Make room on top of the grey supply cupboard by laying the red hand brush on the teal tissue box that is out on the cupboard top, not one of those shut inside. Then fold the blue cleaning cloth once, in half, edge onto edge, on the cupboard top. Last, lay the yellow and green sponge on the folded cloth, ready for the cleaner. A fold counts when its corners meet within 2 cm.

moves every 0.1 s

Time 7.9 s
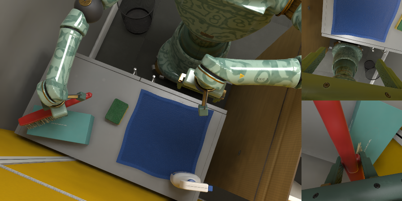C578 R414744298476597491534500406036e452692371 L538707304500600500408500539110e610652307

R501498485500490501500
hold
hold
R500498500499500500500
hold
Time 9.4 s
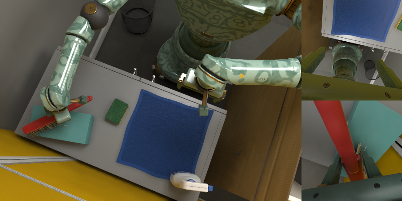C578 R414751294477597489543500410058e456696367 L538707304500600500408500539110e610652307

hold
hold
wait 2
R503490502 L504503509
R505478503 L507508519
R509462505e489480510 L512513532
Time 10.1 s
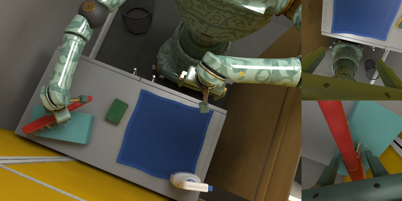C578 R415748295477597489543500410060e454694369 L539709307500600500408500539110e612652307

R513455505500500499500e491476509 L516517542
R521462500498503495500 L519519546
R528475494496507491500 L518519545
R532489490495510488500 L515515536
R535496487494511486500 L510511526
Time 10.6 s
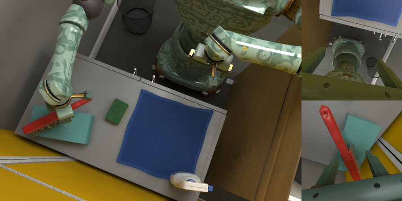C578 R426732293486598485534491407060e452687371 L548718328500600499408500539110e616650308

R536499486493511485500 L505505514
R536499486493511485500
R535499486493511485500
R536499485493511485500
R536499486493511485500e498503502 L501500500
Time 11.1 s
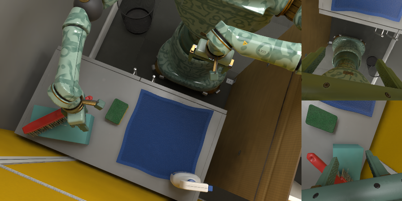C578 R445732285507596473510472404060e452689371 L549719332500600500408500539110e616649308

R535498486493511486500
R535497486493511486500
R535498485493511485496
R535498485493511485500
R534498486493511485496
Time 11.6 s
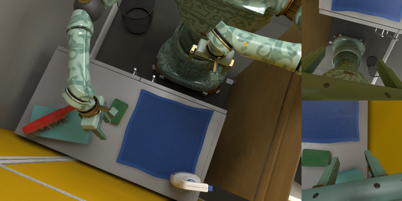C578 R463731276524587458482461410056e451692371 L549719332500600500408500539110e616650308

R534497486493511485500
R534497485493511485497e499506502
R534497485493511486500e500507501
R534497485493511486497e501509500
R534497486493511485500e502511499
